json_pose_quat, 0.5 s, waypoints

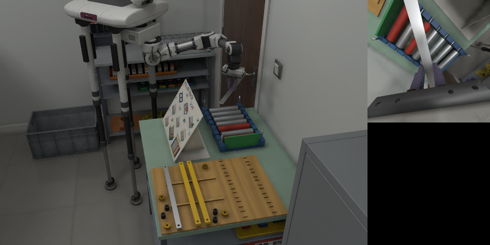R 786 17 258, -1 -1 -100, -99 -15 1, 21. Base. Camera 1569 -1588 1169, -48 69 -54, 83 56 -2
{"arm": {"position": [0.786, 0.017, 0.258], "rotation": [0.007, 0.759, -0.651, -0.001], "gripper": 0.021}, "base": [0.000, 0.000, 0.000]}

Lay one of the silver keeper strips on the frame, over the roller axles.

{"arm": {"position": [0.881, 0.049, 0.210], "rotation": [0.005, 0.866, -0.500, -0.001], "gripper": 0.013}}
